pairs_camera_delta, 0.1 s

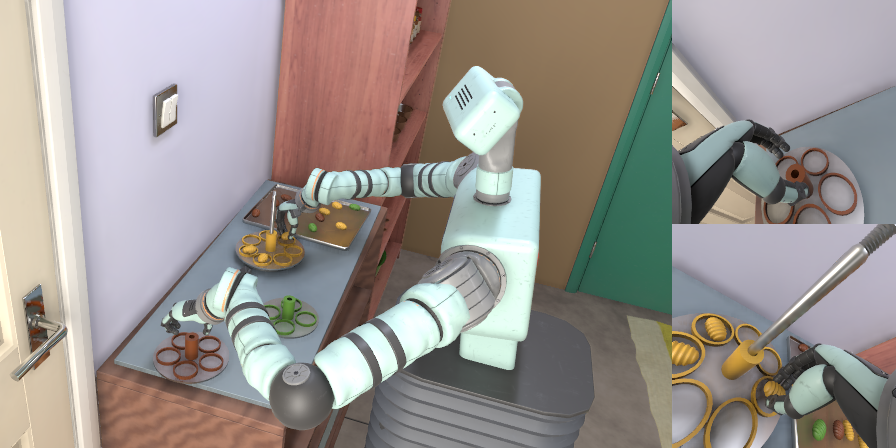R -128 23 1714, -12 86 50, -67 -44 60, 16, tips 13 24 105, 18 52 106, 3 54 105. L -285 206 1304, -9 62 78, 99 13 0, 45, tips 13 -10 104, 18 -68 106, 4 -68 105. Base. Camera 948, 12 -86 -50

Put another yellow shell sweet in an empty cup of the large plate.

R: position x=-1 y=+7 z=+2 rotation rx=-0.3 ry=+0.4 rz=-0.1 grip=-15 thumb thumb_x=+1 thumb_y=+8 thumb_z=-2 index index_x=+0 index_y=-6 index_z=-1 middle middle_x=+0 middle_y=-2 middle_z=-1 | L: position x=+0 y=+0 z=+0 grip=+1 thumb thumb_x=+0 thumb_y=+0 thumb_z=+0 index index_x=+0 index_y=-1 index_z=-1 middle middle_x=+0 middle_y=+0 middle_z=+0 | base forward=+0 left=+0 turn_left=+0.0
